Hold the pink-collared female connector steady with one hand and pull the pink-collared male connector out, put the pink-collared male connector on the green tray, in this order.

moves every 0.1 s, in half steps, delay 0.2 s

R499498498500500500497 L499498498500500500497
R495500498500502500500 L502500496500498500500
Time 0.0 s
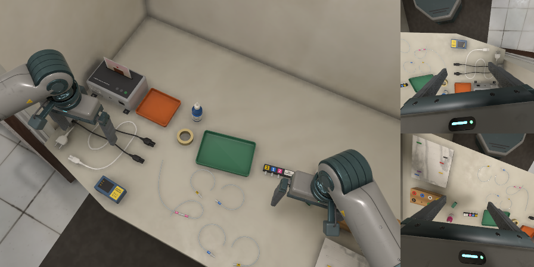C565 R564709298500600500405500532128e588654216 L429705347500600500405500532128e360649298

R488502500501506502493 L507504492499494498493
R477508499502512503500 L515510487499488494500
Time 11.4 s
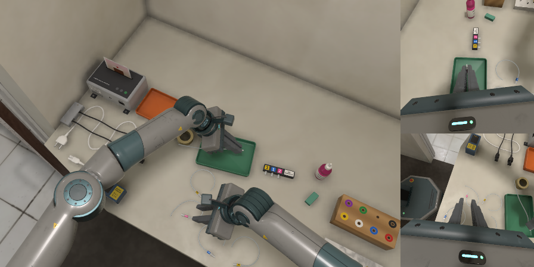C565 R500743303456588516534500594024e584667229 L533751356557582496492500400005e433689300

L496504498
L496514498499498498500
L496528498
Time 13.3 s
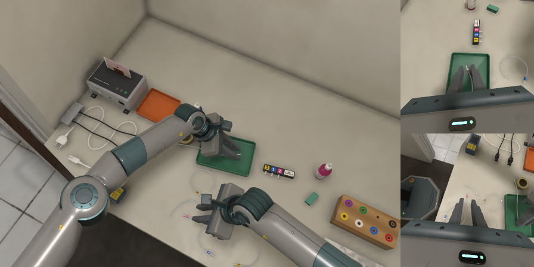C565 R500743303456588516534500594024e584667229 L533761357557582496493500400024e435695299

R496498498 L495418496
L495402496
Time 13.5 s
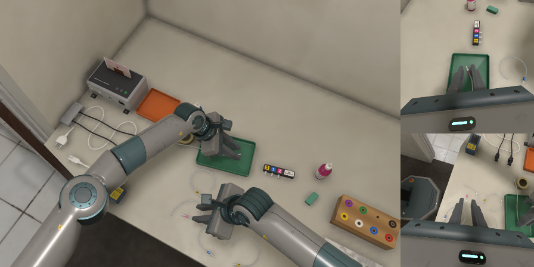C565 R500743304456588516534500594024e584667229 L533758357557582496493500400024e434692299

L495398496
R497498499 L495416496
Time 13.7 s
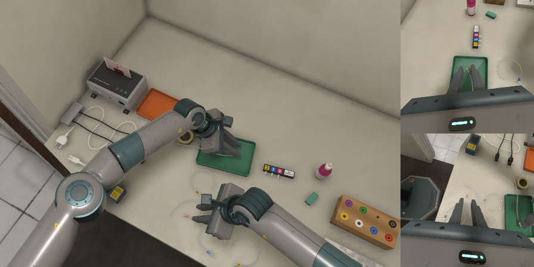C565 R500743303456588516534500594024e584667229 L533750357557582496493500400024e433687300

L495440496
L497468495
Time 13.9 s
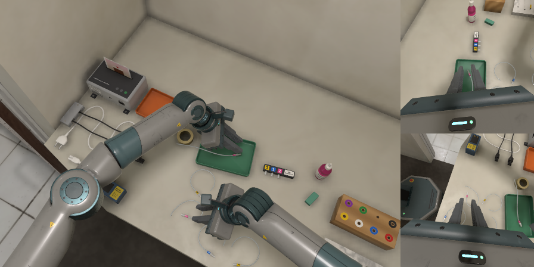C565 R500743303456588516534500594024e584667229 L533741357557582496493500400024e433683300

hold
hold
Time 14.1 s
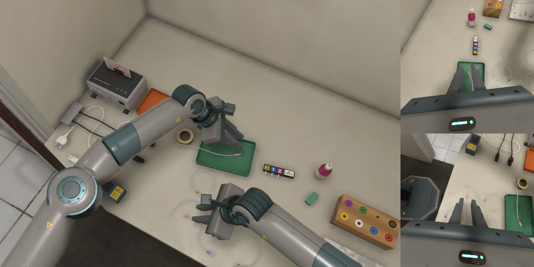C565 R500743303456588516534500594024e584667229 L533737357557582496493500400024e433682300

hold
hold
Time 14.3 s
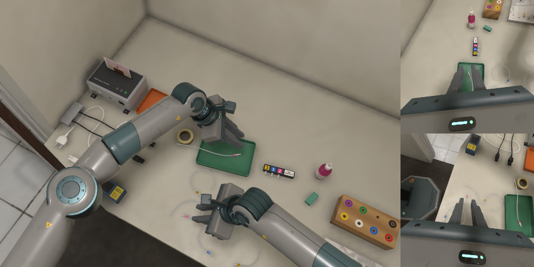C565 R500743303456588516534500594024e584667229 L533736357557582496493500400024e434681299

hold
hold
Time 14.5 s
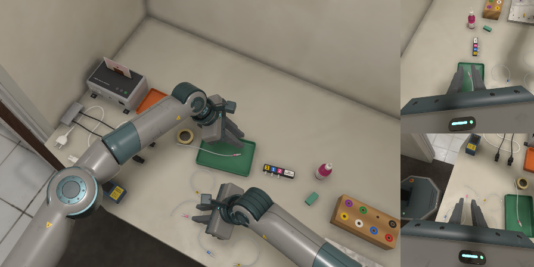C565 R500743303456588516534500594024e584667229 L533736357557582496493500400024e434681299

hold
hold
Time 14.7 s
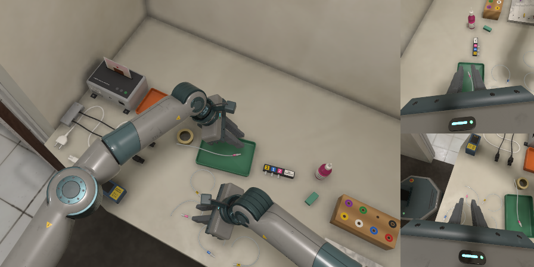C565 R500743303456588516534500594024e584667229 L533736357557582496493500400024e434681299

hold
hold
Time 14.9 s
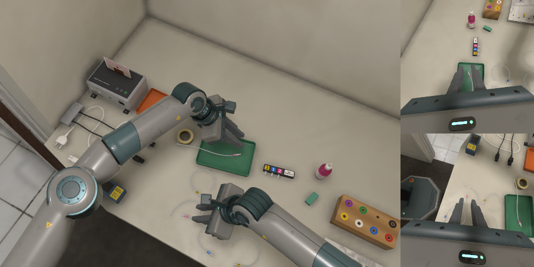C565 R500743303456588516534500594024e584667229 L533736357557582496493500400024e434681299

hold
hold
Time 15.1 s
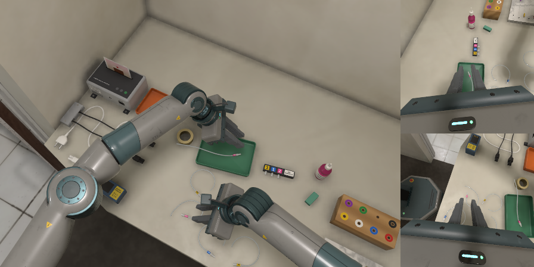C565 R500743303456588516534500594024e584667229 L533736357557582496493500400024e434681299

done
